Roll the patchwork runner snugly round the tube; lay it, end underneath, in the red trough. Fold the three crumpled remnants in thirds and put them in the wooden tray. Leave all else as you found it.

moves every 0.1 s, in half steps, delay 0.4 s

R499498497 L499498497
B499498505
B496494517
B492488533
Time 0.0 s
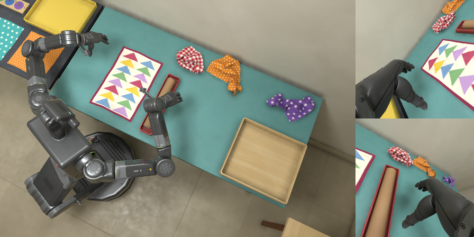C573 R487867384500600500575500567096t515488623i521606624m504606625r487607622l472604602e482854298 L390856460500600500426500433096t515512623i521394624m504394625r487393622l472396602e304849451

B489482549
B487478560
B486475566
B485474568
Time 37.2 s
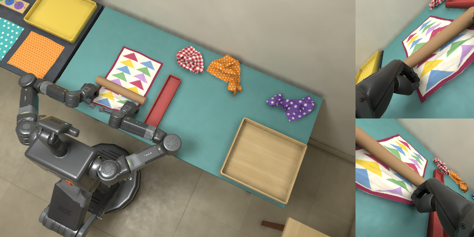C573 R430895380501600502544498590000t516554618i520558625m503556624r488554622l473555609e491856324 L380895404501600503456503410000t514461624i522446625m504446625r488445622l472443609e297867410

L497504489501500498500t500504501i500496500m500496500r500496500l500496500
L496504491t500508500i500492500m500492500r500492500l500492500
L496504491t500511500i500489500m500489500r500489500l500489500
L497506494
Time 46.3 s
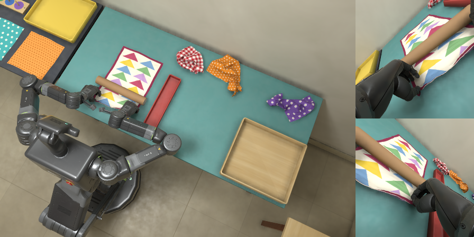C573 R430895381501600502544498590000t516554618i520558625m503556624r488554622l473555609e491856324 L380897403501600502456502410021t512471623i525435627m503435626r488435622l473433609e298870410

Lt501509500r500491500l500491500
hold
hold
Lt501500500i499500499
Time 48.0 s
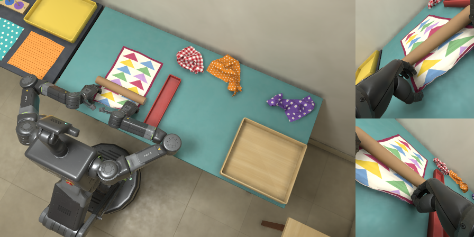C573 R430895381501600502544498590000t516554618i520558625m503556624r488554622l473555609e491856324 L380897403501600502456502410054t515488624i521419625m504419626r488418622l472416610e298870410

L499506493500504500500t500495500i500503500m500502500r500505500l500504500
L502506492500506500500t501486498i500508499m500505500
L502506492500506500500t500500501i500503500
L500504496t500494499i500505500r500504500l500505500
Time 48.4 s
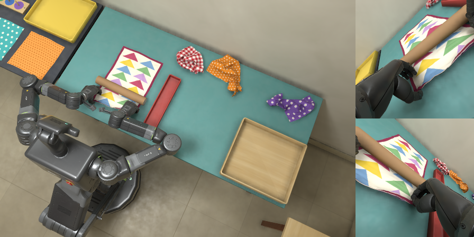C573 R430895381501600502544498590000t516554618i520558625m503556624r488554622l473555609e491856324 L380898402501600502454502411045t515482624i521422625m504421625r488422622l472421609e298870409

L499504497t499507501i500498500r500501500l500501500
L499504497i500498501r500499500
Ll500498500
hold
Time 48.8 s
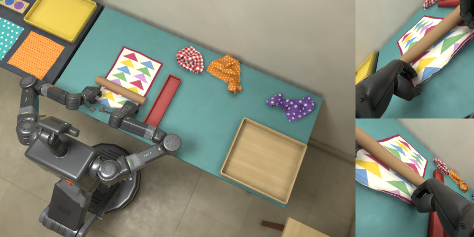C573 R430895381501600502544498590000t516554618i520558625m503556624r488554622l473555609e491856324 L380900401501600502451502413029t516472623i521429625m504427625r488427622l472424609e297871409

hold
hold
hold
hold
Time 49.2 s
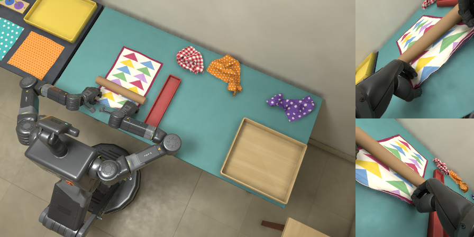C573 R430895381501600502544498590000t516554618i520558625m503556624r488554622l473555609e491856324 L380901401501600501450502413035t515478624i521427626m504428625r488427622l472426609e297871409

L500500500
L500502500
hold
L498502499
hold
L498502499i500500499
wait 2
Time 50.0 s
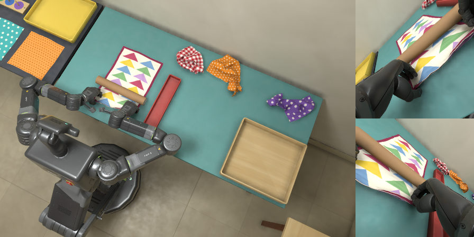C573 R430895381501600502544498590000t516554618i520558625m503556624r488554622l473555609e491856324 L380901401501600501450502413036t515479624i521427626m504428625r488427622l472425609e297872409

hold
Lt500498500i500501500m500502500r500503500l500502500
Li500500501m500500501r500505500l500505500
L500500500t500494499i500502500m500501500
L502500501t501489498i500505499m500502499r500503500
L502500501t501492499i500504499r500502500l500502500
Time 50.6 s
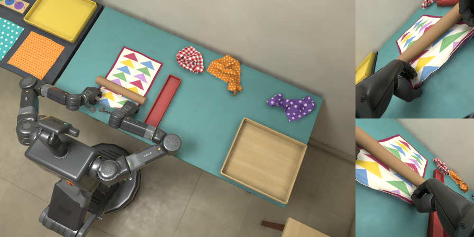C573 R430895380501600502544498590000t516554618i520558625m503556624r488554622l473555609e490856324 L380901401501600501450501413036t515479624i521427625m504428625r488427622l472425609e296872408

L500498500t501492499i500504500m500502500r500502500
L500498500t500495499i500504500m500502500r500502500l500502500
L500500500t500495499i500504499m500503500r500502500l500503500
L502500501i500504499m500503500r500503500l500503500
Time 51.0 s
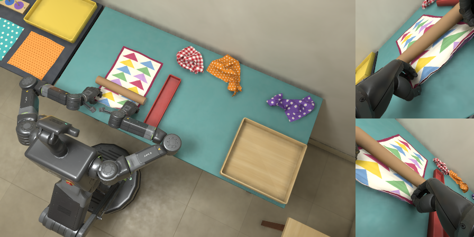C573 R430895381501600502544498590000t516554618i520558625m503556624r488554622l473555609e491856324 L381901401501600501450502413026t516471623i521430625m504430624r488432622l472430609e296872408

Lt500497500m500503500
L502500501i500503500r500502500l500502500
Lt500498500m500502500r500502500l500502500
L499500502t500498500i500503500m500502500r500502500l500503500
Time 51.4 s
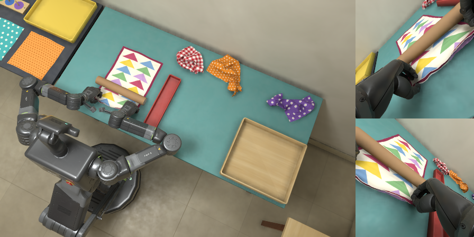C573 R430895380501600502544498590000t516554618i520558625m503556624r488554622l473555609e491856324 L381902402501600502450502413016t516465622i521434624m504433624r488435622l472433609e296872409

L499500502t500498499m500502500r500502500
Lt500498499i500503500m500502500r500502500l500502500
L500500500t500498500m500502500r500502500
hold
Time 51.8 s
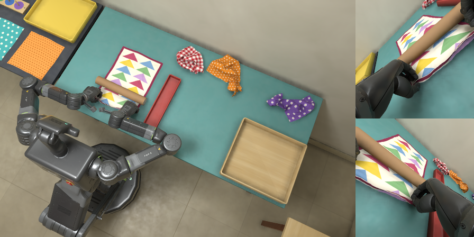C573 R430895381501600502544498590000t516554618i520558625m503556624r488554622l473555609e491856324 L381902402501600502450502413010t516462622i521437624m504436624r488437622l472436609e297872409

Lt500498500i500502500m500502500r500502500l501501500
Ll501502500
Lt500498500i500502500m500502500r500502500l500502500
Lt500498500i500503500m500502500l500502500
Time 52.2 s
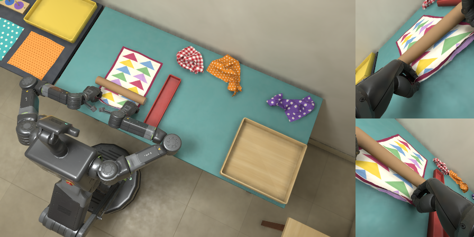C573 R430895381501600502544498590000t516554618i520558625m503556624r488554622l473555609e491856324 L381902403501600502450502413006t516460622i521440624m504438624r488440622l472438609e296872409

Li500503499r500502500l500502500
Lt500497499i500503499m500502500r500502500l500502500
Li500503499l500502500
hold
Lm500501500r500501500
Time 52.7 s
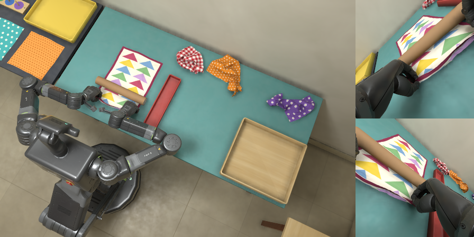C573 R430895380501600502544498590000t516554618i520558625m503556624r488554622l473555609e491856324 L381901403501600502450502413001t517458622i521442625m504441624r488442622l472440609e297872409

hold
L499498497m500501500
R500498500 L498494499
R500496500 L500486500
R499496502 L501478503m500501500
R501494503 L503474504500502500500
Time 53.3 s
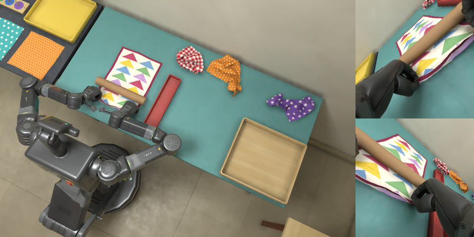C573 R430895381501600502544498590000t516554618i520558625m503556624r488554622l473555609e491856324 L381902403501600502450502413000t517457621i521443624m504442624r488445622l472443609e297872409

R501494503498500499500 L502472505t500497500l500501500
R503492504 L503474506499500502500
R502488505497500501500 L503474506497500501500t500497499i500503499r500501500
R505486507496500503500 L505476507496500503500t500497499m500501500r500502500l500501500
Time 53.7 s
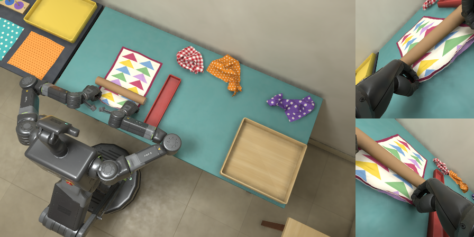C573 R430895381501600502544498590000t516554618i520558625m503556624r488554622l473555609e490856324 L381899403501600501450502413000t516457621i521443624m504443624r488445622l472443609e297871409

R504484509494500503500 L504476509494500503500
R506482510494500503500 L505478512494500503500
R505480512494500503500 L507478513494500503500
R506478514492500502500 L507480513493500505500i499504500
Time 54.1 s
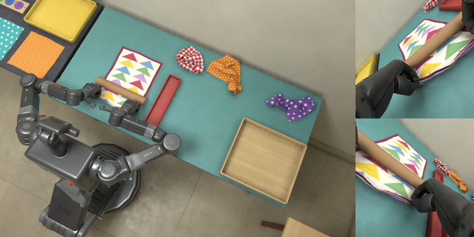C573 R431893382500600501544499590000t516554618i520558625m503556624r488554622l473555609e490855324 L382894405500600500450500414000t516456622i521443624m504443624r488445622l472444609e299868410

R506480514491500504500 L509478514493500505500m500501500
R508480515493500505500 L508480515493500505500t500496499i500504499l500501500
R508482515493500505500 L507482517493500505500i500505498m500502499r500501500
R508482515492500502500 L507482517492500502500t500495498l500501500e508482506
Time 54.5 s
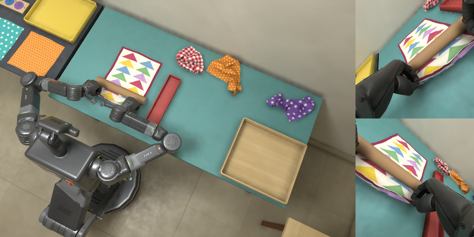C573 R432890384498600496544504590000t516554618i520558625m503556624r488554622l473555609e490853325 L383890407497600496450495414000t516456622i521443624m504444624r488447622l472444609e300866412

R508484518492500502500 L508484518492500502500l500501500e507476508
R508486518493500505500 L508486518493500505500e507472508
R508488518493500505500 L510488519493500505500e510474507
R508488518493500505500 L508488518493500505500e509478505
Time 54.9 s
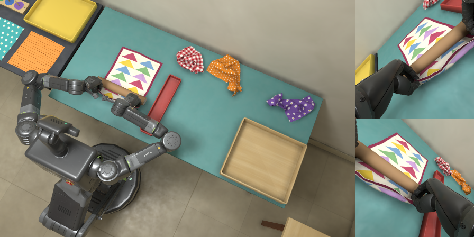C573 R433886388495599490544511589000t516554618i520558625m503556624r488554622l473555609e490851326 L385887410494599490450488414000t516456622i521444625m504445624r488447622l472445609e303863413

R508490518492500502500 L507492517493500505500e509486505
R508492515494500503500 L506492514494500503500
R506496510495500502500 L506496510
R503496506 L504494505497500501500
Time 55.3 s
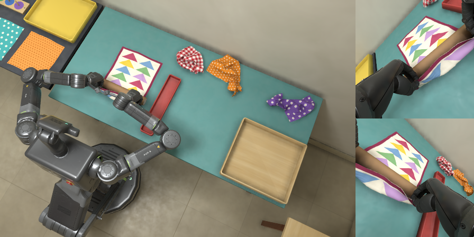C573 R435884391492598484543517589000t516554618i520558625m503556624r488554622l473555609e489849328 L387884414491598485451482415000t516456622i521444625m504445624r488448622l472446609e305858415

L502496501
hold
R499498497
hold
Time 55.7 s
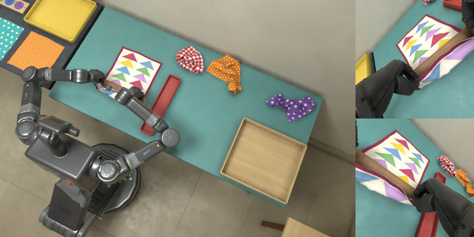C573 R437883394490597480543522588000t516554618i520558625m503556624r488554622l473555609e488848330 L388883417489597481451478416000t516456622i521444625m504445624r488448622l472446609e307856415

hold
R502498501499500502500 L499498502
R503496506496500503500 L501496507497498501500
R505496512494500503500 L504496514494496503500
R508496515494498503500 L507494517494496503500
R509496516494498503500 L507494517494498503500
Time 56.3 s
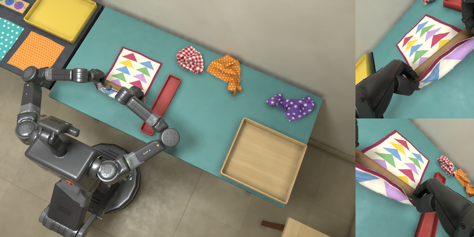C573 R437883394490597480543522588000t516554618i520558625m503556624r488554622l473555609e488848330 L388883417488597480451477416000t516456622i521444625m504445624r488448622l472446609e307856415

R509494516494498503500 L507494517494498503500
R509496516491498504500 L507496517494496503500
R508498518491498504500 L508498518494496503500
R508500518492500502500 L508500518493498505500
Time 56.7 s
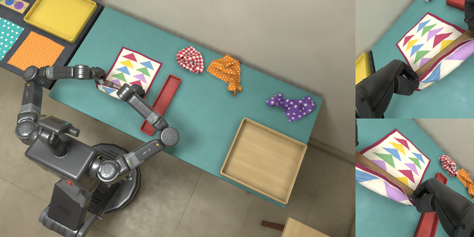C573 R438883397488596476541527587000t516554618i520558625m503556624r488554622l473555609e487848331 L389883420487596476453473416000t516456622i521444625m504445624r488448622l472446609e309855416

R508502518494500503500 L508502518493500505500
R508504515494500503500 L507504517493500505500
R508506515493500505500 L507506517494500503500
R508506515491500504500 L508506515492500502500
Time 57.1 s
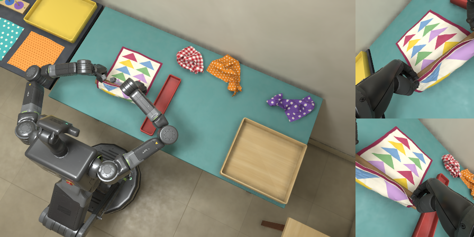C573 R440882401486594470539533586000t516554618i520558625m503556624r488554622l473555609e486847334 L390882424485595471456468416000t516456622i521444625m504445624r488448622l472446609e311855416

R508508515492500502500 L508508515492500502500
R506508514492500502500 L506508514493500505500
R507510513494500503500 L506510514493500505500
R507512513494500503500e491498513 L507512513494500503500
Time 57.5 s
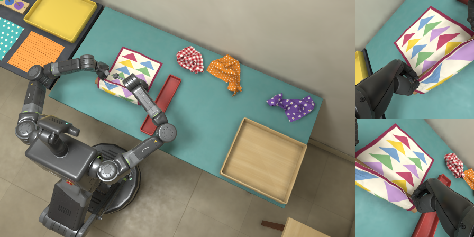C573 R441884404483592465539539584000t516554618i520558625m503556624r488554622l473555609e484848336 L392884427482592466457462418000t516456622i521444625m504445624r488448622l472446609e315854416

R505514512494500503500 L505514512494500503500
R505512512494500503500 L504512509494500503500
R504510509494500503500 L504510509494500503500
R503508506 L503508506
